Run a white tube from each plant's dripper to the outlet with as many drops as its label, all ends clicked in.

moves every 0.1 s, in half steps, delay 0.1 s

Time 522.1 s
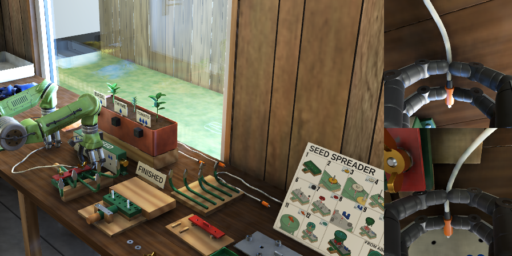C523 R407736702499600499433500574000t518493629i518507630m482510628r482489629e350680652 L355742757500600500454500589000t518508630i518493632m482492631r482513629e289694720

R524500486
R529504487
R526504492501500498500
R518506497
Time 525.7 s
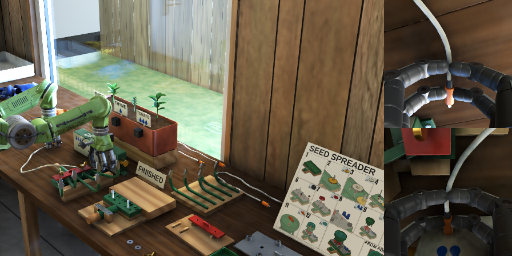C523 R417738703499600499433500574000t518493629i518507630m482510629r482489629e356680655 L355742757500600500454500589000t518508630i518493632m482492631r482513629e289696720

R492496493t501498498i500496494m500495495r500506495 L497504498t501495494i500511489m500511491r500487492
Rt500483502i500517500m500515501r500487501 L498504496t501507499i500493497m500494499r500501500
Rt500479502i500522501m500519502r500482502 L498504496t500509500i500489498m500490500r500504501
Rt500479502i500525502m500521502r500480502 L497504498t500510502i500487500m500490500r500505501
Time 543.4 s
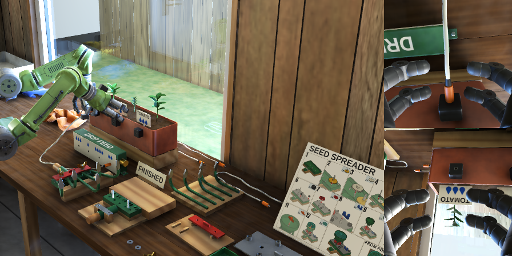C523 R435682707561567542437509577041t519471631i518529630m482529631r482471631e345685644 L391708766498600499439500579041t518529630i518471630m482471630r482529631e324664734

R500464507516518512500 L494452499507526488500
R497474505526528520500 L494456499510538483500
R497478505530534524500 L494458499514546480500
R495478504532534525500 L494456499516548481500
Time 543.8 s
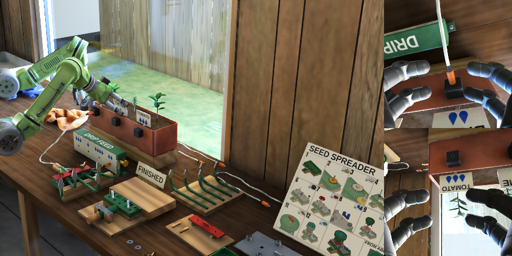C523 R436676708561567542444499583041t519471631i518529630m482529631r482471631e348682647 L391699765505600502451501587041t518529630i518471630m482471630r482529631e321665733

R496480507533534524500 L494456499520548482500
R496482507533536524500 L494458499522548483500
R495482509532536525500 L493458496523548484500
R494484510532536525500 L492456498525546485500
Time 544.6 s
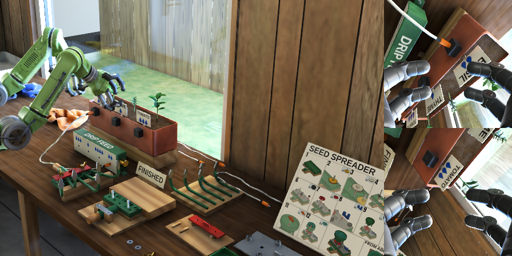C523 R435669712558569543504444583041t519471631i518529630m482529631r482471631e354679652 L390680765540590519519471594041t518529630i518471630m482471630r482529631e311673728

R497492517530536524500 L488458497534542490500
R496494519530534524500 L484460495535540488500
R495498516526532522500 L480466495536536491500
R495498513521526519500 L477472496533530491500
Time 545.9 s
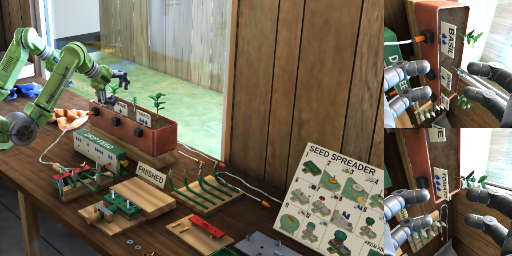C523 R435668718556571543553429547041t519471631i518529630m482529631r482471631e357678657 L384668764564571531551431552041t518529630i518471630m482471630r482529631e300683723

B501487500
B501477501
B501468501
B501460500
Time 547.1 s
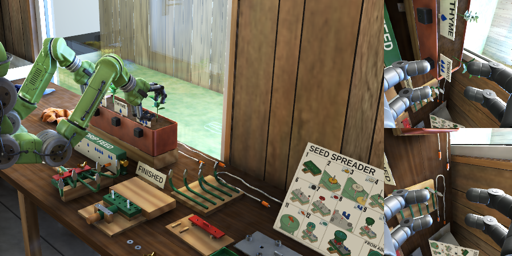C523 R473668681556571544553429547041t519471631i518529630m482529631r482471631e393678621 L422668726563571531551431552041t518529630i518471630m482471630r482529631e335682687

B502443501
B502448501
B501455501
B501462500
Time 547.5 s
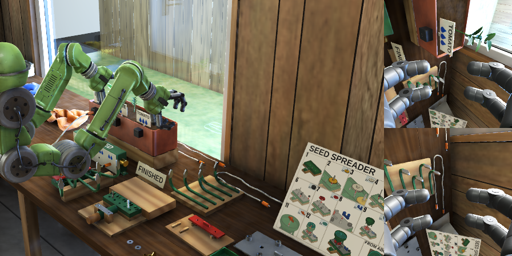C523 R489668664555571544553429547041t519471631i518529630m482529631r482471631e410678604 L438668709563571531551431552041t518529630i518471630m482471630r482529631e352682670

R494496503500500500500 B501470500
B501479500
R495498501 B500489500
B502496500
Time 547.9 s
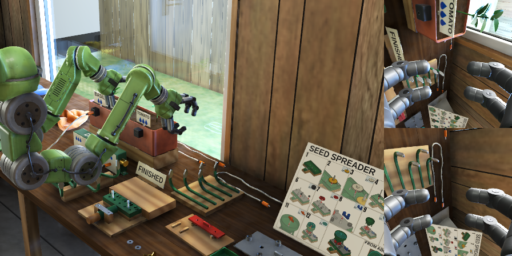C523 R498668656555571544553429547041t519471631i518529630m482529631r482471631e420678595 L447668701563571531551431552041t518529630i518471630m482471630r482529631e361683661

L494498503 B508498500
B517496500
B527492500
B535489500
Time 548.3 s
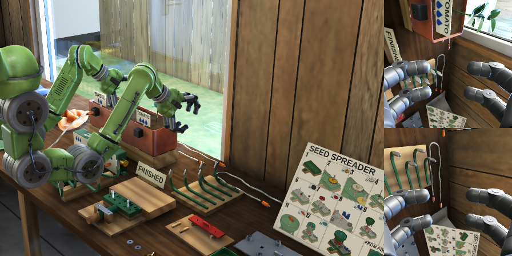C523 R499667658556570544552429547041t519471631i518529630m482529631r482471631e423678596 L448667703564570531550431552041t518529630i518471630m482471630r482529631e365682662

B542486500
B547485500
B551484500
B553483500
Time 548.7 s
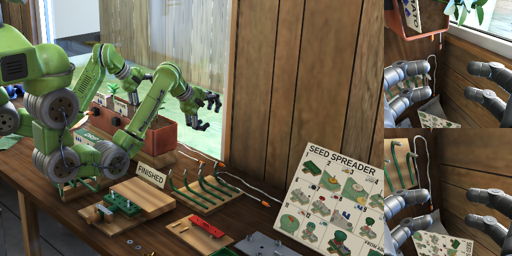C523 R516668666555571544553429547041t519471631i518529630m482529631r482471631e439678604 L466668711563571531551431552041t518529630i518471630m482471630r482529631e381682670

B554483500
B554484501
B551485500
B547485500
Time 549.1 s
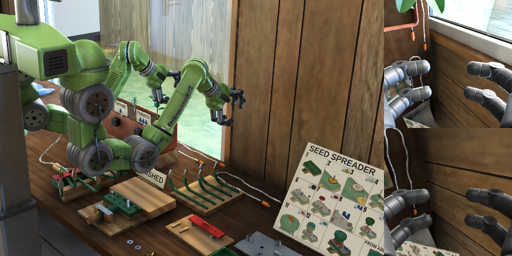C523 R540668678555571544553429547041t519471631i518529630m482529631r482471631e461678614 L489668723563571531551431552041t518529630i518471630m482471630r482529631e402682680

B542487500
B535489500
B527492500
B518494500
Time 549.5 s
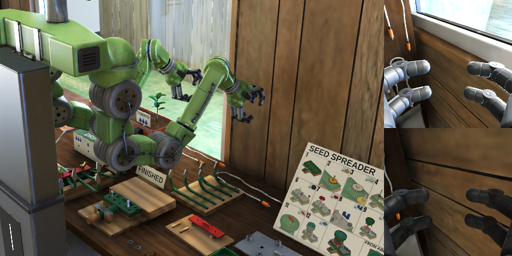C523 R556668686555571544553430547041t519471631i518529630m482529631r482471631e477678623 L505668731563571531551432552041t518529630i518471630m482471630r482529631e419682688

R492494498 B509497500
hold
hold
hold
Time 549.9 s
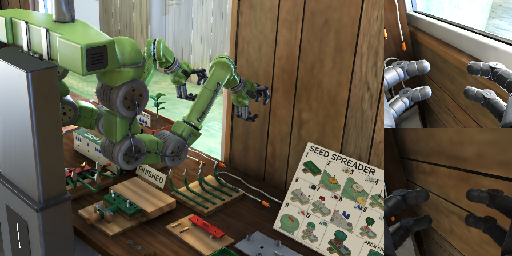C523 R559668687555571544553429547041t519471631i518529630m482529631r482471631e482678625 L508667732563571531551431552041t518529630i518471630m482471630r482529631e424682691

hold
hold
hold
hold
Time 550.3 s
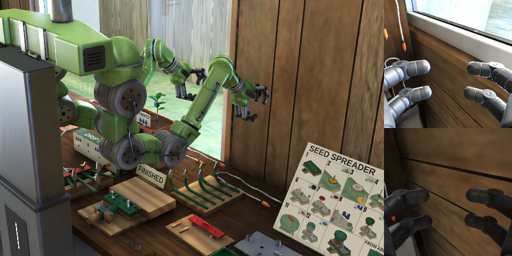C523 R559668687555571544553429547041t519471631i518529630m482529631r482471631e482678625 L508668732563571531551431552041t518529630i518471630m482471630r482529631e424682691

hold
hold
R497504498e502506501 L497506498e502506501
R498520499e502520501 L497520501e502520501
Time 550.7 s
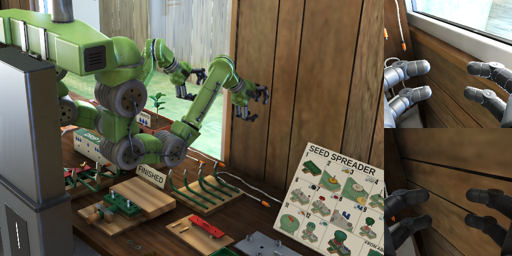C523 R559667687555571544553429547041t519471631i518529630m482529631r482471631e482678625 L508667732563571531550431552041t518529630i518471630m482471630r482529631e424682691

R499534502e502534501 L499534502e502534501
R499536502e503538502 L500536500e503538502
R498526499e503528502 L498526499e502528501
L497510498
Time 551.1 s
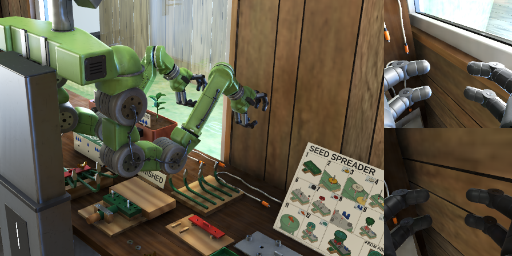C523 R559675687555571544553429547041t519471631i518529630m482529631r482471631e482684625 L508675732563571531551432552041t518529630i518471630m482471630r482529631e424689691

hold
hold
hold
hold
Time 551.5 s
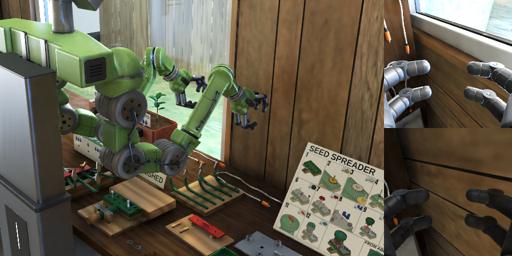C523 R559675687555571544553429547041t519471631i518529630m482529631r482471631e482685625 L508675732564571531550431552041t518529630i518471630m482471630r482529631e424690691

R497504501 L504508498497500505500
R498510499 L506520494494500510500
R498516499499500502500 L506538494492500518500
R498518499 L504552498489500523500
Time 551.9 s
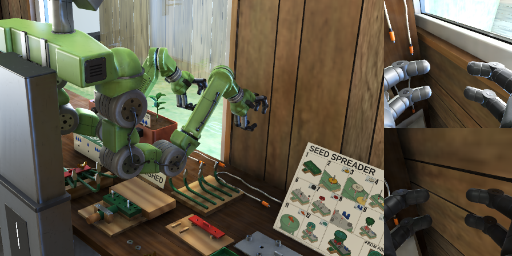C523 R559677687555571544553430548041t519471631i518529630m482529631r482471631e482686625 L509678732560575529554436554041t518529630i518471630m482471630r482529631e425689691

R498522499 L503562499486500529500
R498526499499500502500 L500570500484500532500
R497530498 L501572498484500532500
R497534498497498501500 L503574499484500532500
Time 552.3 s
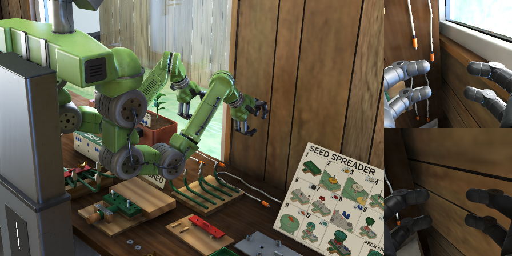C523 R559682687554572543554431548041t519471631i518529630m482529631r482471631e481688624 L509693731542589520566455560041t518529630i518471630m482471630r482529631e428686692

R498536499496498502500 L500574500484500532500
R498536499 L500574500484500532500
R498532499499500502500 L502574501484500532500
R498530499499500502500 L502574501484500532500
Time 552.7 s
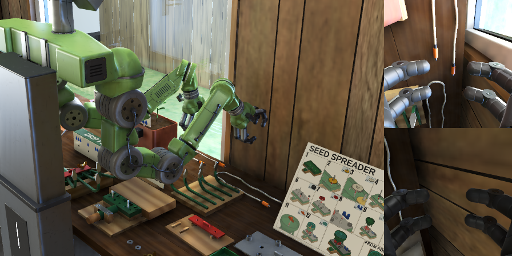C523 R559690687553574542554432550041t519471631i518529630m482529631r482471631e479691622 L510709731519598509574480564041t518529630i518471630m482471630r482529631e434682695

R498524499 L499570502487500527500
R497522498 L497564501491500520500
R496514500 L498554499494500510500
R496510500 L498540499
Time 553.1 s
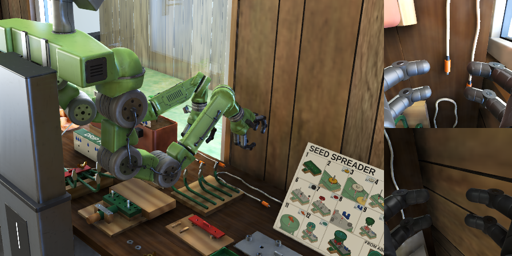C523 R559695687552574542555433550041t519471631i518529630m482529631r482471631e478694621 L509724731500600500576500565041t518529630i518471630m482471630r482529631e440678698

L497522498
hold
R498498499
hold
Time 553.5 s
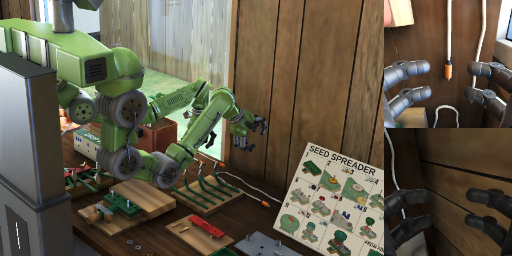C523 R559696687552574542555433550041t519471631i518529630m482529631r482471631e477695620 L509728731500600500576500565041t518529630i518471630m482471630r482529631e441679698

hold
hold
L497498501
hold
R497498498
hold
R498498499
hold
R498498499
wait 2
Le501460498
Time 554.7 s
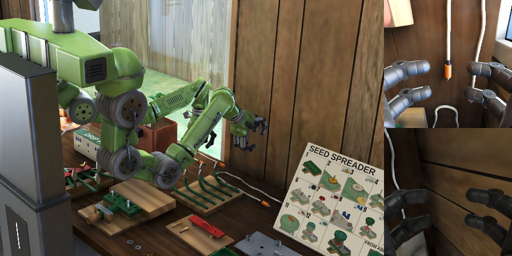C523 R559696687552574542555433550041t519471631i518529630m482529631r482471631e477695620 L510728731500600500576500565041t518529630i518471630m482471630r482529631e440679698

Le501456498
Le501452498
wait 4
R498496499 L498496499
R498484499e503484502 L498486499e503484502
R498468499e503468502 L498468499e503466502
R496456500e503456502 L497454498e503454502
R496456500e502454501 L494456499e502454501
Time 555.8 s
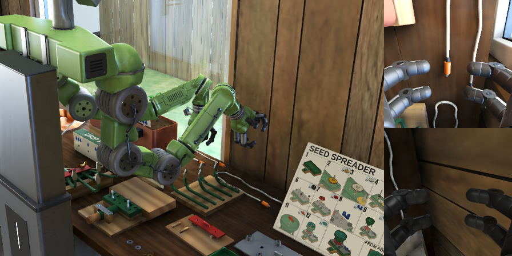C523 R559692687552574542555433550041t519471631i518529630m482529631r482471631e477691621 L510724731500600500576500565041t518529630i518471630m482471630r482529631e441676698

R497462498e502460501 L496464500e502462501
R498478499 L497480501
L498492499
hold
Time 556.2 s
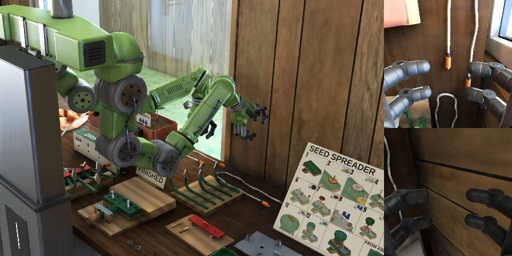C523 R559686687552574542555433550041t519471631i518529630m482529631r482471631e477684620 L509718731500600500576500565041t518529630i518471630m482471630r482529631e440669698

hold
hold
L496514500t500499500i500501500m500501500r500499500
L496536500t500495500i500505500m500505500r500495500
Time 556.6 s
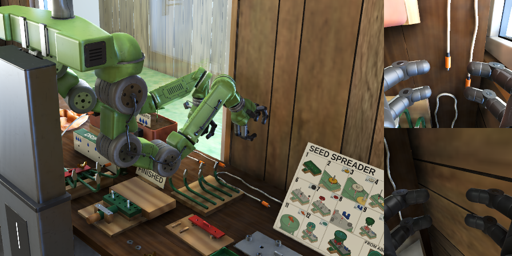C523 R559686687552574542555433550041t519471631i518529630m482529631r482471631e477684620 L510718731500600500576500565041t518529630i518471630m482471630r482529631e440669698

L496560500502498501500
L496574500i500505500m500505500r500495500
L496578500t500498500i500505500m500505500r500495500
L496570500t500498500i500505500m500505500r500495500
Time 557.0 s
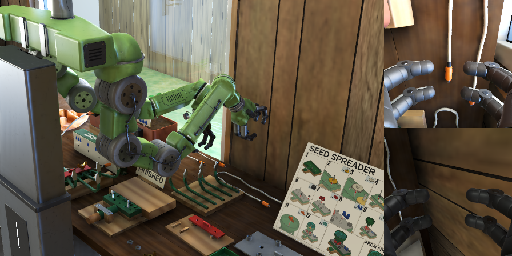C523 R559686687552574542555433550041t519471631i518529630m482529631r482471631e477684620 L509732731499600500575501566032t518524630i518476630m482476630r482524631e440673698

L496552500t500498500
L497536498t500497500
L497522501t500501500
L498516499t500497498i500507497m500507497r500492497
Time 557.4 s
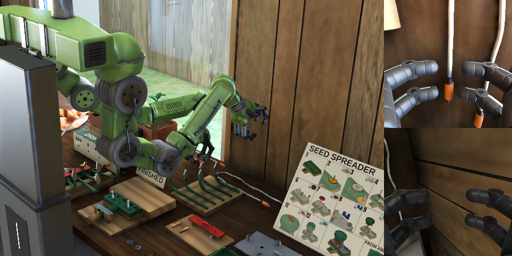C523 R559686687552574542555433550041t519471631i518529630m482529631r482471631e477684620 L509743731499600500575500566025t518521631i518480630m482480630r482520631e439675698

L497508501t500498500i500500501m500500501r500499500
Lt500496499i500504498m500504498r500496498
Lt500499501i500497501m500497501r500504501
L497498498t500498501i500502501m500502501r500498501
Lt500496501i500503501m500503501r500497501
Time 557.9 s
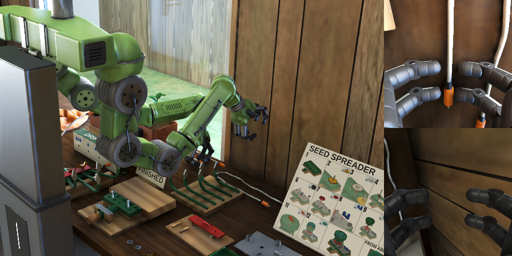C523 R559686687552574542555433550041t519471631i518529630m482529631r482471631e477684620 L509744732500600500575500566019t518519630i518484629m482484629r482516629e439676698

Lt500495501i500504501m500504501
Lt500495500i500505500m500505500r500495500
Lt500496500i500505500m500505500r500495500
Lt500496500i500505500m500505500r500495500
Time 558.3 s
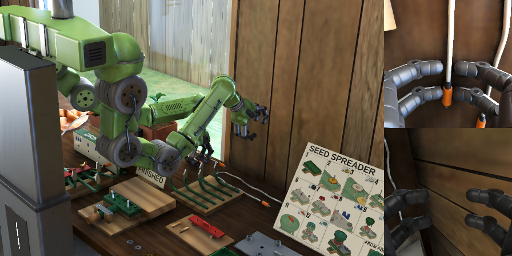C523 R559686687552574542555433550041t519471631i518529630m482529631r482471631e477684620 L509744731500600500575500566011t518514631i518487631m482486631r482513630e439676698

Lt500496500i500505500m500499500r500501500
Lt500496500i500505500m500499499
Lt500496500i500505500
Lt500495499i500506499
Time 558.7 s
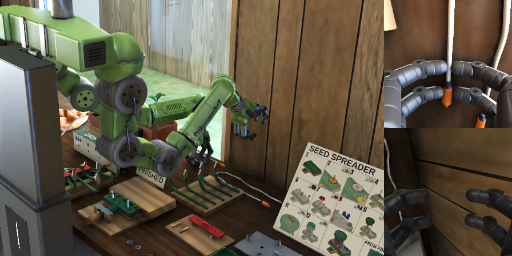C523 R559686687552574542555433550041t519471631i518529630m482529631r482471631e477684620 L509744731500600500575500566003t518510631i518491631m482487631r482513631e439676698

Lt500497499i500504499
Lt500491493i500515490m500514493r500486492
Lt500482486i500526478m500526482r500474481
Lt500476478i500533466m500532472r500468471
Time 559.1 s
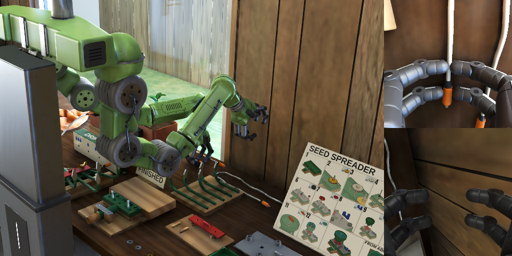C523 R559686687552574542555433550041t519471631i518529630m482529631r482471631e477684620 L509744731500600501575500566001t518509632i518492632m482488630r482512630e439676698

Lt500477480i500533468m500531473r500469473
Li500532469m500531474r500470474
L498498499t501478483i500532471
hold
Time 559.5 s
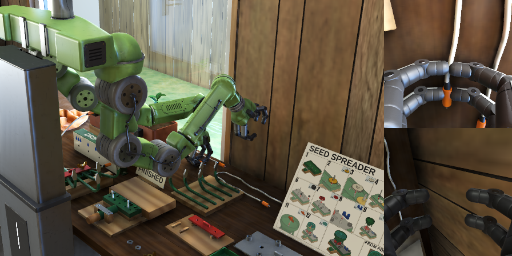C523 R559686687552574542555433550041t519471631i518529630m482529631r482471631e477684620 L509744731500600500575500566000t518508629i518494629m482489629r482510629e439676698

hold
Li500532470
Lt500478482
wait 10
L498486499
